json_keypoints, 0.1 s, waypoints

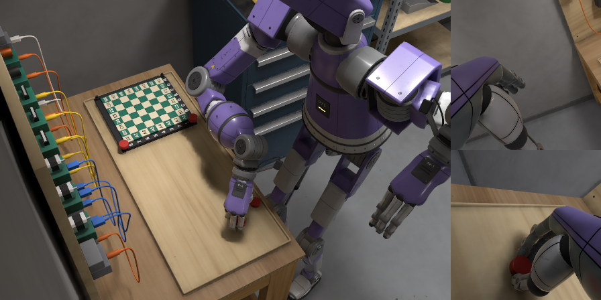R 372 39 21, 2 1 -100, 86 51 2, 23, tips 15 27 124, 23 65 125, 6 64 125, -10 40 60. L 302 385 433, 0 0 -100, -100 0 0, 96, tips 15 12 123, 21 -106 124, 4 -106 125, -13 -107 122. Base. Camera 914 570 1260, -42 -47 -77, -76 65 2
{"right": {"points": [369.9, 37.6, 141.3, 353.8, 28.0, 20.8, 390.9, 49.9, 21.9], "thumb": [15.4, 26.7, 124.1], "index": [23.4, 65.4, 124.9], "middle": [6.1, 64.2, 125.2], "ring": [-9.9, 40.3, 60.0]}, "left": {"points": [301.7, 384.7, 553.3, 243.5, 384.5, 433.4, 359.5, 384.5, 433.2], "thumb": [15.0, 12.0, 123.1], "index": [21.1, -105.7, 124.2], "middle": [4.0, -106.2, 125.3], "ring": [-12.5, -106.9, 121.5]}, "base": [0.0, 0.0, 0.000]}

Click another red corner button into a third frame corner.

{"right": {"points": [369.3, 37.5, 154.9, 359.9, 31.7, 34.5, 384.5, 46.2, 35.3], "thumb": [15.9, 39.2, 121.1], "index": [22.5, 59.6, 123.3], "middle": [6.0, 58.3, 123.0], "ring": [-9.9, 41.4, 57.3]}, "left": {"points": [301.4, 385.0, 553.7, 243.4, 384.9, 433.7, 359.4, 384.9, 433.7]}, "base": [0.2, -0.2, 0.000]}
